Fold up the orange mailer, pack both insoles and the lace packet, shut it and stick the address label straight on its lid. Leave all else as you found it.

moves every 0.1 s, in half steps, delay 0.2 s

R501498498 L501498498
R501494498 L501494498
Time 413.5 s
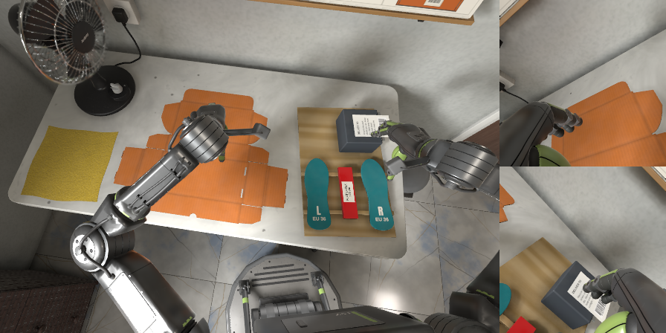C570 R586652311500600500491500600096t515488623i521606624m504606625r487607622l472604602e655634263 L484650323501600500511500401096t515512623i521394624m504394625r487393622l472396602e431636257

R499488498e500490500 L501488498e500490500
R499476498e500478500 L499476498e500478500
R499466498e499470502 L499466498e500470500
R499458498e499462502 L499458498e500462500
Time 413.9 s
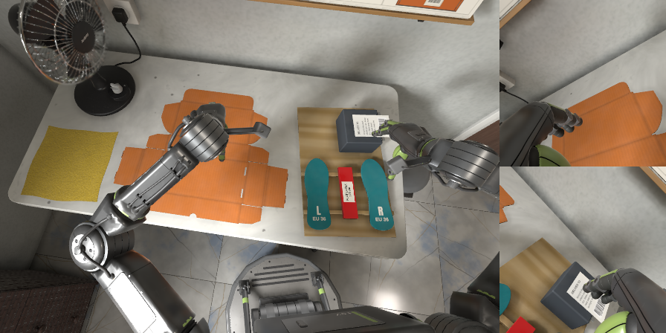C570 R586650311500600500491500600096t515488623i521606624m504606625r487607622l472604602e655632263 L484648323501600500511500401096t515512623i521394624m504394625r487393622l472396602e431633257

R501452498e499456502 L501452498e502456501
R501446498e498452501 L501446498e501452502
R501448498e498452501 L501448498e500452500
R499456498e500458500 L499456498e500458500
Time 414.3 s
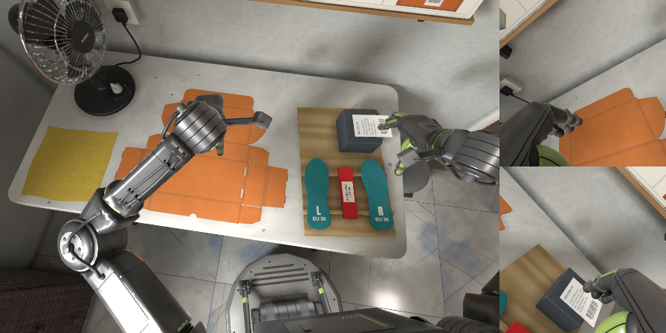C570 R586639311500600500491500600096t515488623i521606624m504606625r487607622l472604602e655622264 L484637323501600500511500401096t515512623i521394624m504394625r487393622l472396602e431623257

R499464498e500466500 L499464498e500466500
R501468498e500472500 L499470498e501472502
R501464498e500466500 L501464498e500466500
R499464498e500464500 L501464498e500464500
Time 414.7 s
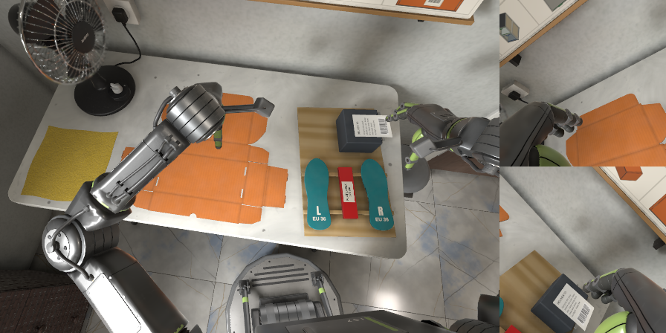C570 R586631311500600500491500600096t515488623i521606624m504606625r487607622l472604602e655614264 L484629323501600500511500401096t515512623i521394624m504394625r487393622l472396602e431615257

R499464498e500468500 L499464498e499468502
R499460498e499464502 L499460498e500464500
R501456498e500458500 L501456498e500458500
R501456498e500458500 L501456498e500458500
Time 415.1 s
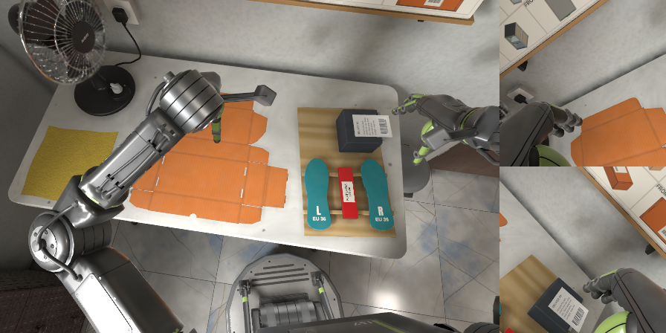C570 R586623311500600500491500600096t515488623i521606624m504606625r487607622l472604602e655606264 L484621323501600500511500401096t515512623i521394624m504394625r487393622l472396602e431607257

R501456498e500458500 L501456498e500458500
R499458498e500460500 L499458498e501460502
R499460498e500460500 L499460498e500462500
R499458498e500460500 L499458498e500460500
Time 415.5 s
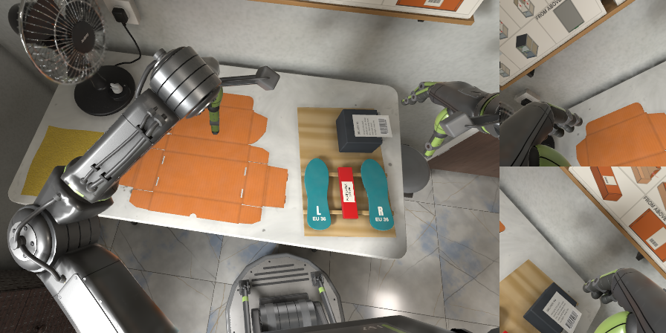C570 R586613311500600500491500600096t515488623i521606624m504606625r487607622l472604602e655597264 L484611323501600500511500401096t515512623i521394624m504394625r487393622l472396602e431598257

R501462498e500466500 L499462496e500464500
R501466496e500470500 L501466496e501470502
R501462496e499466502 L501462498e502464501
R499460498e500460500 L501460498e498460499
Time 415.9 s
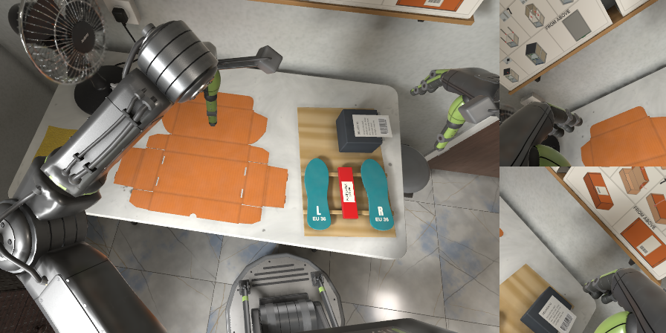C570 R586606311500600500491500600096t515488623i521606624m504606625r487607622l472604602e655589264 L484603323501600500511500401096t515512623i521394624m504394625r487393622l472396602e431590257

R499466498e501460498 L499466498e498462499
R499476498e502472499 L499478498e497476497
R499486498 L499488498e500488500
hold
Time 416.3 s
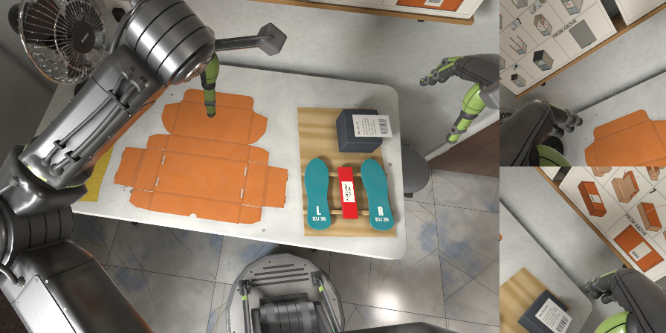C570 R586599311500600500491500600096t515488623i521606624m504606625r487607622l472604602e655581263 L484597323500600500511500401096t515512623i521394624m504394625r487393622l472396602e431582257

hold
R501496498
hold
hold
B501504499
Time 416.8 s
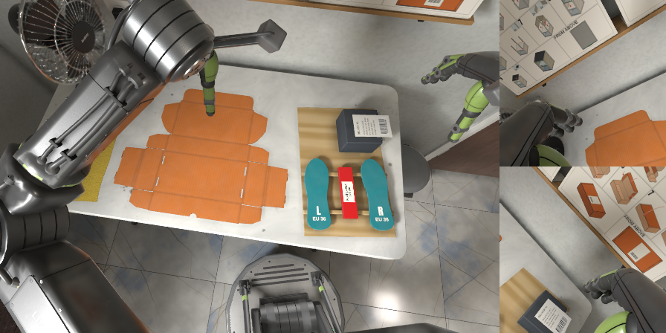C570 R586598311500600500491500600096t515488623i521606624m504606625r487607622l472604602e655581263 L484596323501600500511500401096t515512623i521394624m504394625r487393622l472396602e431582257

B503513495
B505526490
B507538485
L484500498 B510547482
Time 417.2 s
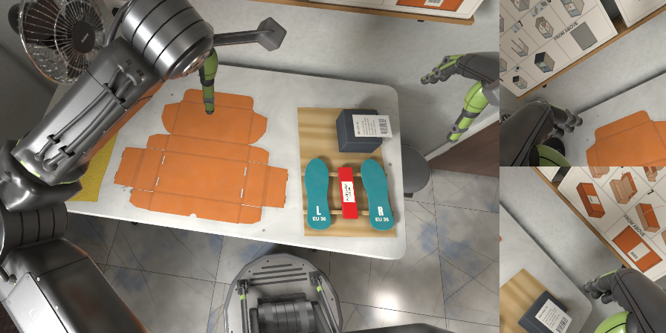C570 R584599311499600500492500600096t515488623i521606624m504606625r487607622l472604602e650581262 L482596324500600500509500400096t515512623i521394624m504394625r487393622l472396602e426582259

B511553480
B511554480
B511552480
B510547481
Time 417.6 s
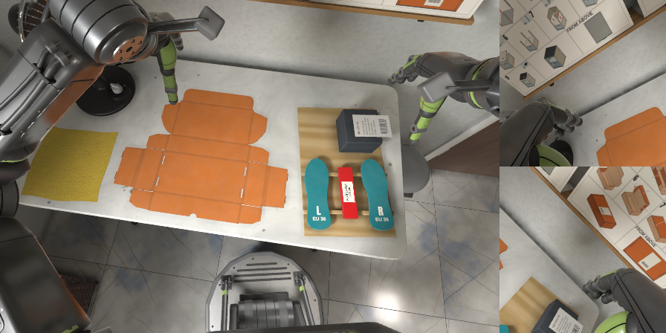C570 R565598311500600500498500600096t515488623i521606624m504606625r487607622l472604602e631581259 L464597330501600500503500400096t515512623i521394624m504394625r487393622l472396602e407582268

B508538485
B505527490
B503514495
B501507497
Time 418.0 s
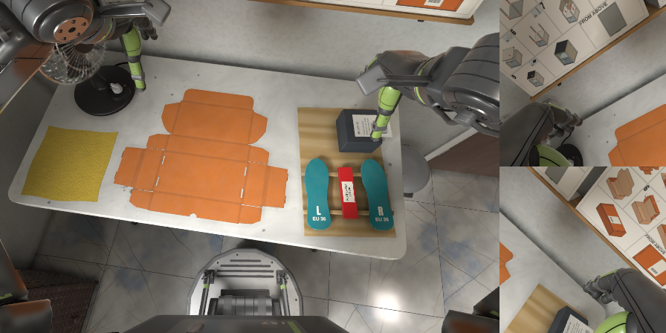C570 R553598312500600500503500600096t515488623i521606624m504606625r487607622l472604602e617581256 L452597336501600500499500400096t515512623i521394624m504394625r487393622l472396602e393582277

B500511495
B501524491
B503537487
B504546484
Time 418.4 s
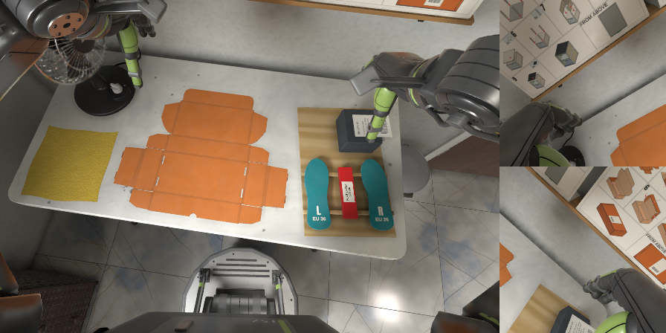C570 R553599311499600500505500600096t515488623i521606624m504606625r487607622l472604602e612581254 L453596336499600500497500400096t515512623i521394624m504394625r487393622l472396602e388582279

B504553482
B505555480
B505553480
B504548482
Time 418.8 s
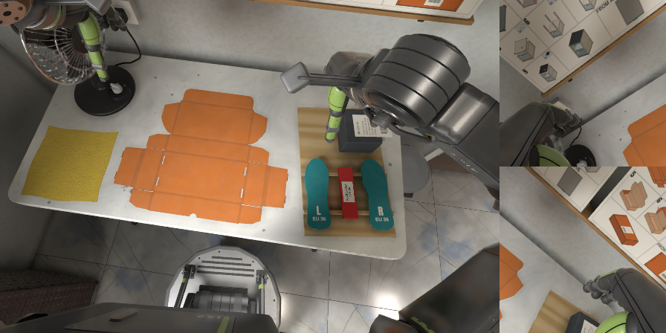C570 R532598311500600500510500600096t515488623i521606624m504606625r487607622l472604602e592581251 L433597342501600500491500400096t515512623i521394624m504394625r487393622l472396602e370582287

B503540486
B502529489
B501518493
hold
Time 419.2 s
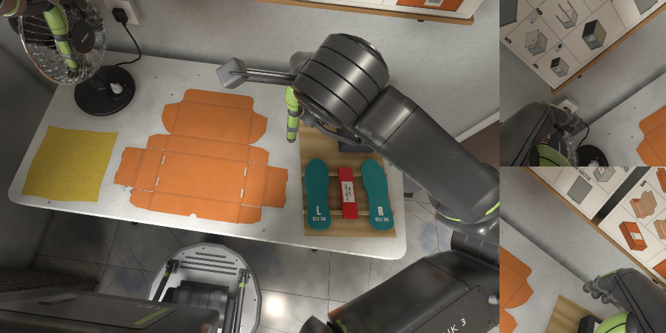C570 R519598311500600500515500599096t515488623i521606624m504606625r487607622l472604602e576581248 L422596347501600500487500401096t515512623i521394624m504394625r487393622l472396602e357582295

hold
hold
hold
hold
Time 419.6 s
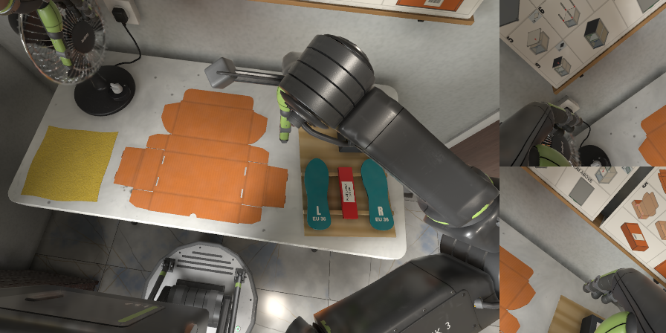C570 R520598311500600500515500599096t515488623i521606624m504606625r487607622l472604602e575581247 L424596347500600500486500401096t515512623i521394624m504394625r487393622l472396602e356582296

hold
hold
hold
hold
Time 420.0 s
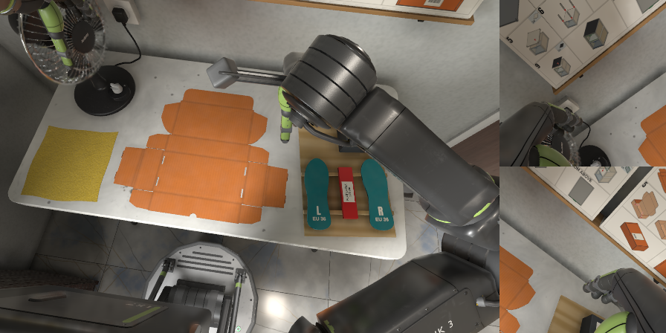C570 R519598311500600500515500599096t515488623i521606624m504606625r487607622l472604602e575581248 L422596347501600500486500401096t515512623i521394624m504394625r487393622l472396602e355582296

hold
hold
Li501500500r500513502l500503502
Li502500500m501500500r500546492l502524507
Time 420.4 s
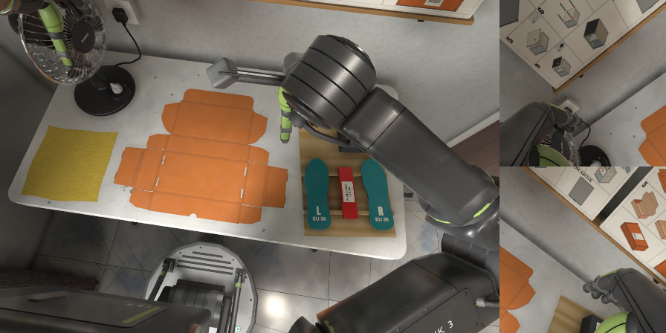C570 R519598311500600500515500599096t515488623i521606624m504606625r487607622l472604602e574581248 L423596347501600500486500401096t515512623i521394624m504394625r487393622l472396602e355582296

Lm502500500r502562468l506556494
Li502500500r503552450l507562466
Lr502523453l505539452
Lr501505474l501511465
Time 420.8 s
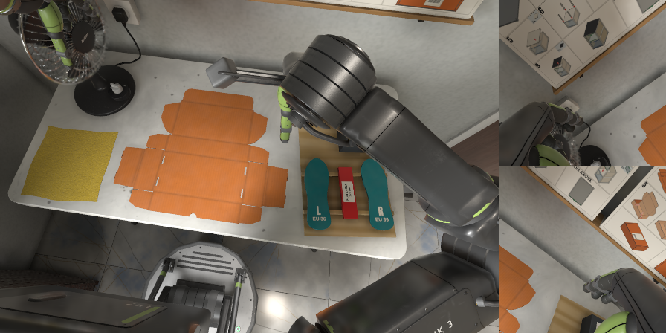C570 R519598311500600500515500599096t515488623i521606624m504606625r487607622l472604602e574581248 L423596347501600500486500401096t515512623i523395624m506394625r489455594l477450598e355582296

Ll500499484
Lr500499497
Rm500497500 Lr500500498l501500497
Ri498500500m500480498r500487501l500497502
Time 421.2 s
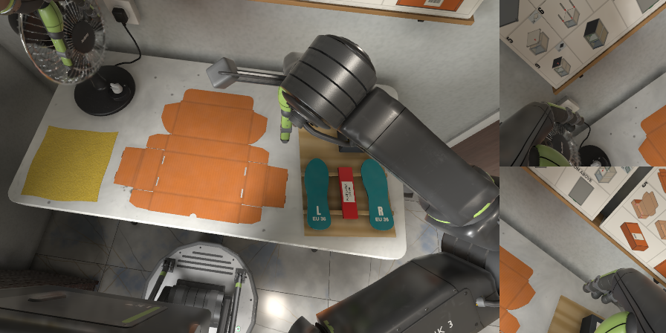C570 R519598311500600500515500599096t515488623i521606624m504606625r487607622l472604602e575581248 L423596347501600500486500401096t515512623i524395624m506394625r490460568l478461561e355582296

Ri496500500m501453483r500460494l502476507
Ri495500500m502443459r502438468l506444494
Ri496500500m502459453r503447450l507438465
Rm501483466r502473452l505460454
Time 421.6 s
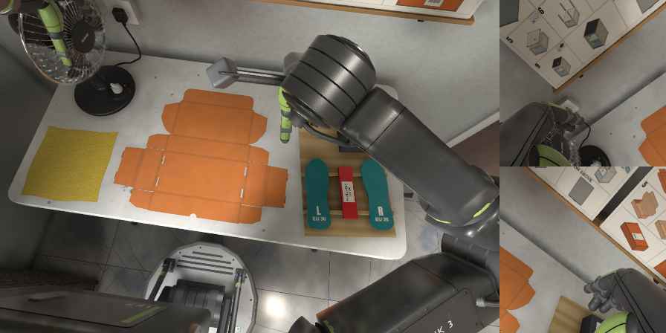C570 R519598311500600500515500599080t515488623i518606624m505561609r487567615l474578609e575581248 L423596347501600500486500401096t515512623i524395624m506394625r490460566l479461560e355582296

Rm501497485r501495473l502489463
Rl500500487
Rr500501497l501500497
Rl500500498
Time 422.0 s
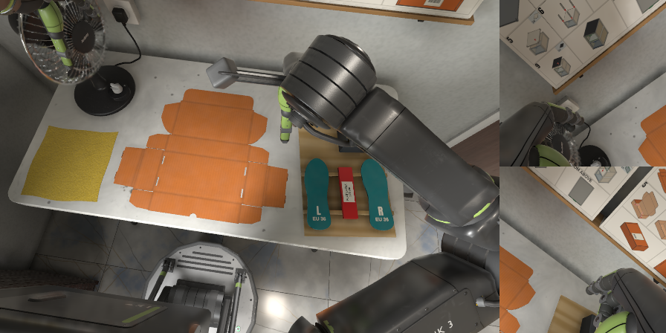C570 R519598311500600500515500599072t515488623i515605624m506544575r490540568l479539562e575581248 L423596347501600500486500401096t515512623i524395624m506394625r490460566l479461560e355582296

Rr500500499l500501497 L502504499500502500500
L506512500500504500500e505516505
Re499500502 L510518503500506500500e511528507
L514526504502508501500e513540506
L517534505502510499500e514546504
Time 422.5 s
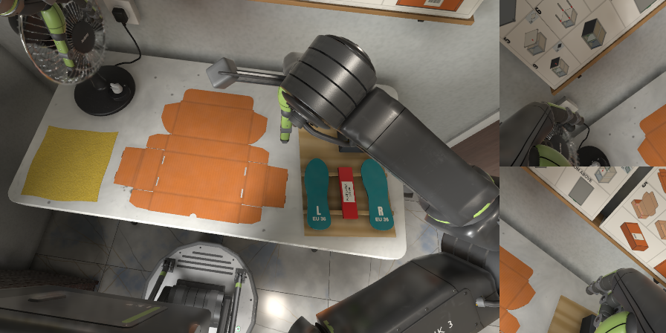C570 R519598311500600500515500599072t515488623i515605624m506544575r490540566l478539560e574581248 L424598347500600500484500401096t515512623i524395624m506394625r490460566l479461560e356585296

L520542503501510498500e519554505
L520548503501510498500e520568501
L518552503501510496500e520574495
L518560503501510496500e522578489
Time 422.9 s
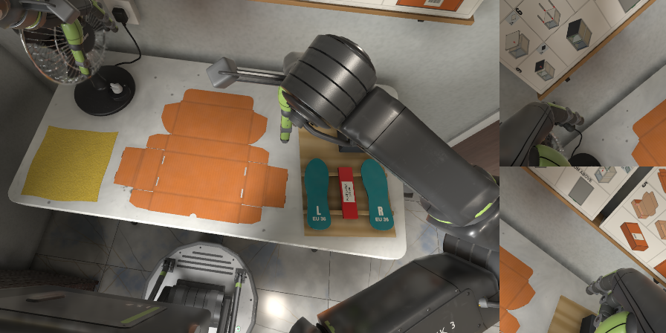C570 R519599311500600500515500599072t515488623i515605624m506544575r490540566l478539560e575581248 L428607349501600500477500403096t515512623i524395624m506394625r490460566l479461560e360597297

L514568502501508496500e523584483
L506572500501506496500e523588475
L499578498499504496500e524592465
L493582494e524592457
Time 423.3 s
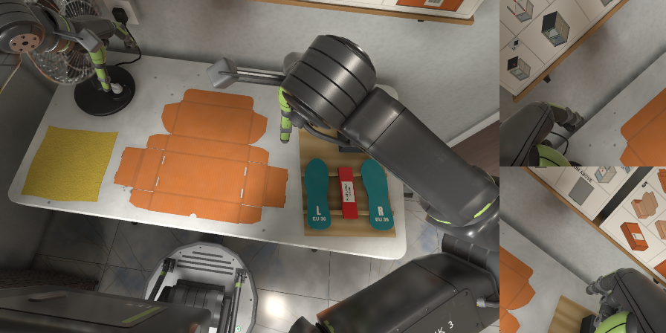C570 R519598311500600500515500599072t515488623i515605624m506544575r490540566l478539560e575581248 L431621350504600501471502404096t515512623i524395624m506394625r490460566l479461560e365615293

L484584492499498498500e524586450
L476590488496496499500e522584442
L470592482494494500500e521576437
L463590478493492502500e519568435
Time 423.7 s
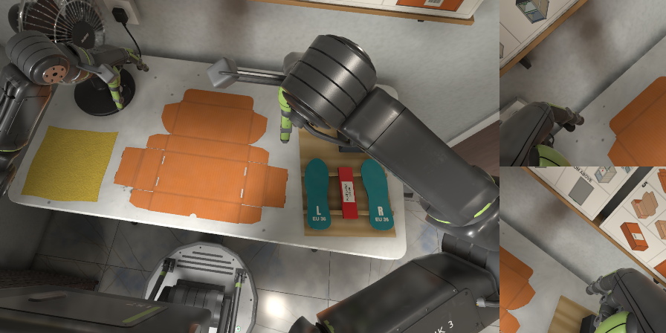C570 R519598311500600500515500599072t515488623i515605624m506544575r490540566l478539560e575581248 L429640349506600499470501404096t515512623i524395624m506394625r490460566l479461560e370635282

L458588472493490504500e518562432
L454584469492490506500e516552434
L455578467492492508500e513542437
L457570466492492508500e512534441
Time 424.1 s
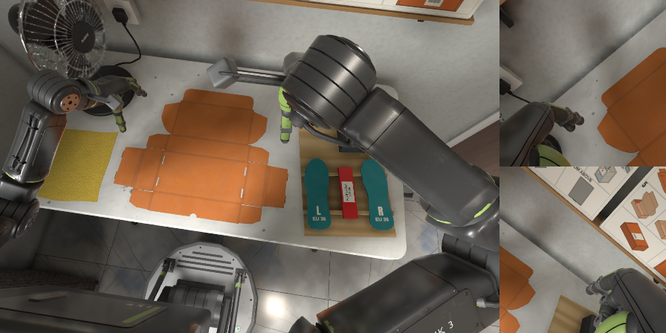C570 R519598311500600500515500599072t515488623i515605624m506544575r490540566l478539560e575581248 L421661343505600493477494403096t515512623i524395624m506394625r490460566l479461560e373648267

L461558467494492509500e510528449
L466548470494494507500e509522457
L471536476495494505500e506516469
L482522483497496503500e503508480
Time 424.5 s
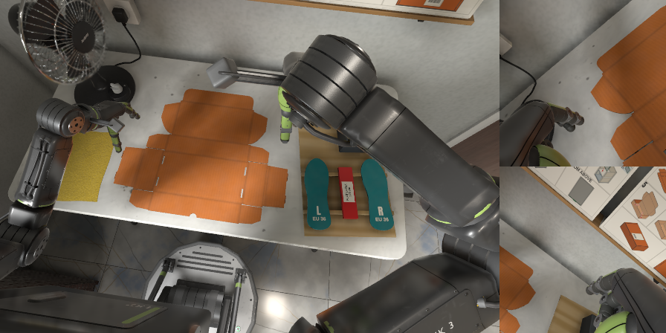C570 R519598311500600500515500599072t515488623i515605624m506544575r490540566l478539560e575581248 L411676336499599487483487402096t515512623i524395624m506394625r490460566l479461560e376655255

L490512489e503504490
L497502497499500502500
hold
hold
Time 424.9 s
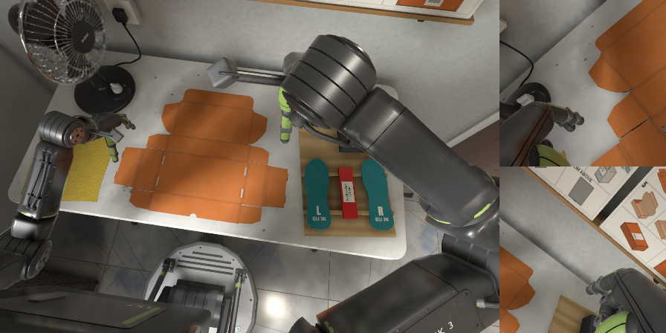C570 R519598311500600500515500599072t515488623i515605624m506544575r490540566l478539560e574581248 L408681333498599485486485402096t515512623i524395624m506394625r490460566l479461560e376656252

L499498498
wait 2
L497496497
hold
L497498497
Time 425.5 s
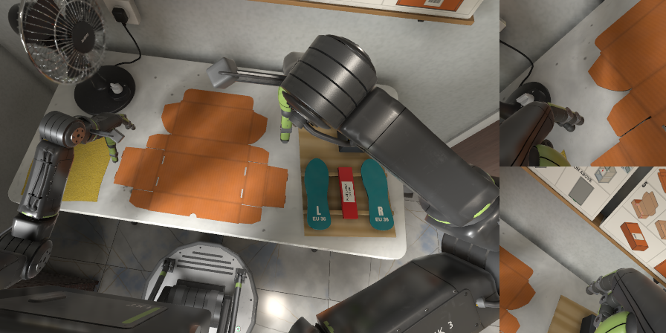C570 R519598311500600500515500599072t515488623i515605624m506544575r490540566l478539560e574581248 L408680333497599485486484402096t515512623i524395624m506394625r490460566l479461560e376656252

hold
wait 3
R499498498499502504500
R500496500499504510500
R500496500498504516500
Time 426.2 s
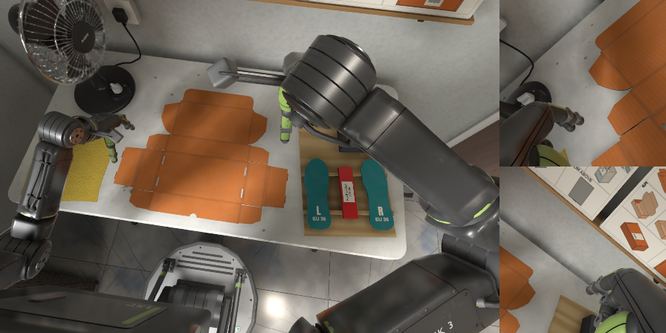C570 R519598311500600500515500599072t515488623i515605624m506544575r490540566l478539560e575581248 L407680332497599485486484402096t515512623i524395624m506394625r490460566l479461560e376656252

R500496500496506522500e506518491
R496496499496510530500
R485496500496510540500
R469496498490510551500e506528485
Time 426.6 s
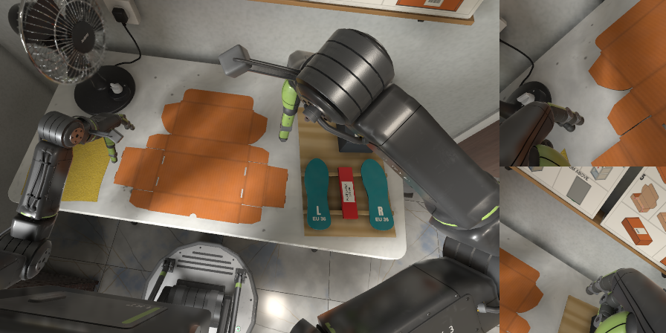C570 R519598311485599498519505598072t515488623i515605624m506544575r490540566l478539560e576584245 L407680332497599485486484402096t515512623i524395624m506394625r490460566l479461560e376656252

R449496497486510560500
R427496493480510569500
R412490489474510576500
R406478487466510582500e495530503
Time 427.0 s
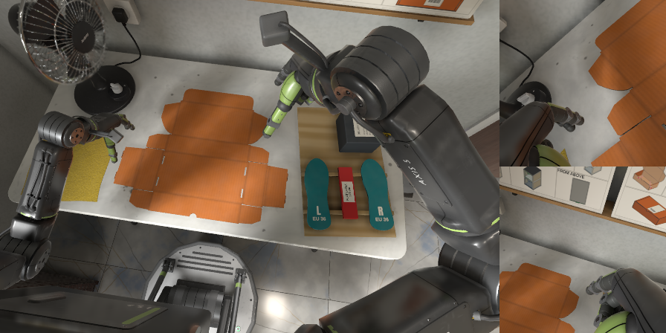C570 R509597311446584493521522595072t515488623i515605624m506544575r490540566l478539560e577590243 L408680332497599485486484402096t515512623i524395624m506394625r490460566l479461560e376656252

R407466485456512588500e495528503
R414454488447514591500e493532504
R427444495435518597500e491538504
R450436509424520598500e489538503
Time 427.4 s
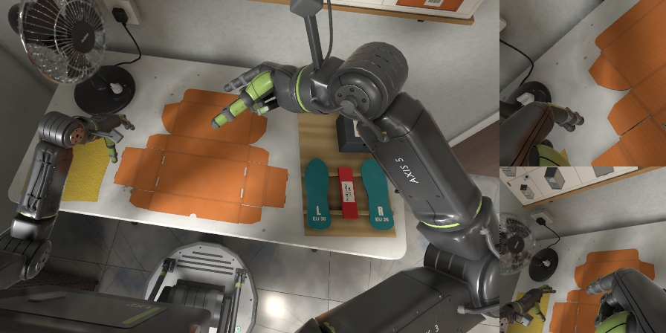C570 R487590308406531482504558581072t515488623i515605624m506544575r490540566l478539560e575597244 L408680332497599485486484402096t515512623i524395624m506394625r490460566l479461560e376656252

R472438526414520599500e489540501
R494446544403520600500e487544501
R518466563394520602500e486546496
R537490578388520601500
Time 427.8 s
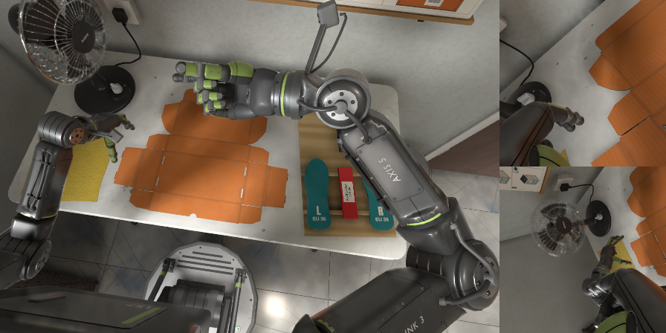C570 R478574313412453504458582539072t515488623i515605624m506544575r490540566l478539560e573605244 L407680332497599485486484402096t515512623i524395624m506394625r490460566l479461560e376656252

R552524586384518600500
R559562590380518602500
R561600582378518602500
R556636569378518600500
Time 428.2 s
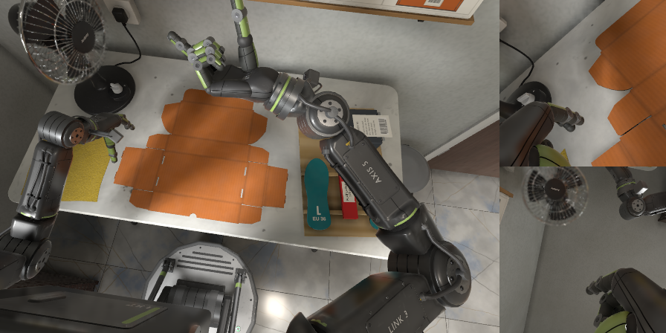C570 R490575334467436570408538492072t515488623i515605624m506544575r490540566l478539560e570615242 L407680332497599485486484402096t515512623i524395624m506394625r490460566l479461560e376656252

R544666545379520598500
R530684518378524594500
R517692490381528588500
R511680468391532576500
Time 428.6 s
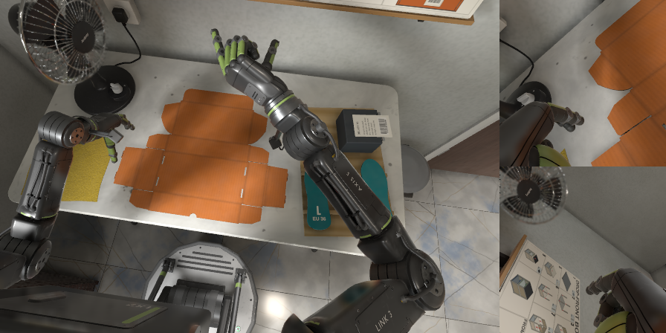C570 R503610348504514599409459510072t515488623i515605624m506544575r490540566l478539560e567625237 L407680332497599485486484402096t515512623i524395624m506394625r490460566l479461560e376656252

R513656458405536560500
R520628456420538543500
R528602456432538530500
R536578460443538518500
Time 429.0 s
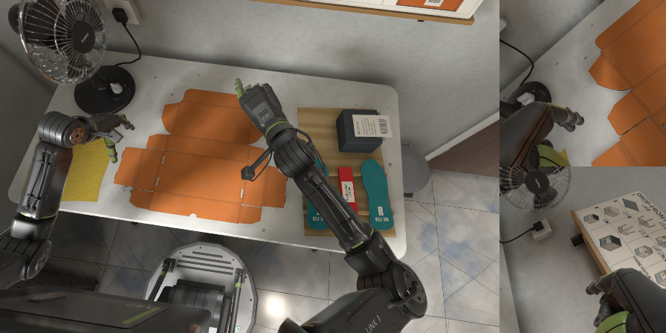C570 R507651340499581558448450569072t515488623i515605624m506544575r490540566l478539560e563632233 L407680332497599485486484402096t515512623i524395624m506394625r490460566l479461560e376656252

R541564463452538508500
R540552465458536503500e488514499
R536544464462534502500e488514499
R531536463468530502500e490510499
